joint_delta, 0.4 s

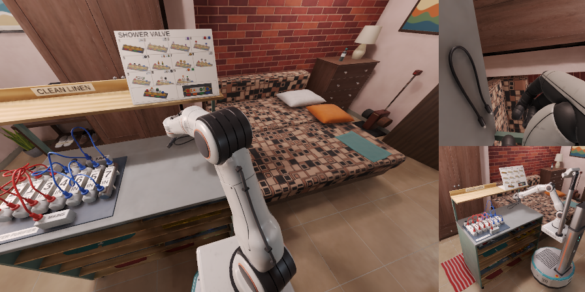R joints -19 28 95 -93 40 40, 792 83 971, 29 -64 -71, 94 32 9, 16, tips 25 40 154, 24 93 156, 9 62 105, -14 57 94, -30 55 84. Torso joints 470. Base. Head -15 43. Camera 22 136 1542, 71 -19 -68, -26 -97 0

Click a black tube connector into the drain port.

R554525484554402513496t500502500i501497500m499500500r500500500l500500500 B500500500
